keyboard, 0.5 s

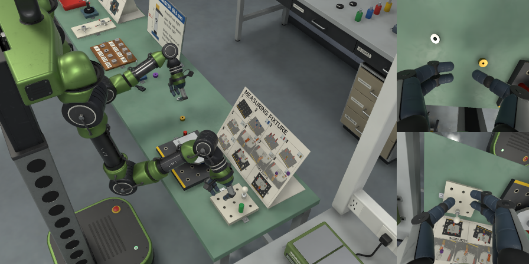R 81 1216 853, 0 100 0, -78 0 62, 28, tips 0 -23 146, 12 22 146, -12 22 147. L -93 1280 1452, 0 100 0, 51 0 -86, 30, tips 0 24 129, 12 -23 131, -12 -23 130. Base. Camera 1367, 0 72 69, 100 0 0

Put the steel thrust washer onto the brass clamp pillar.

R> x1 L> a2 f32 w53 e1
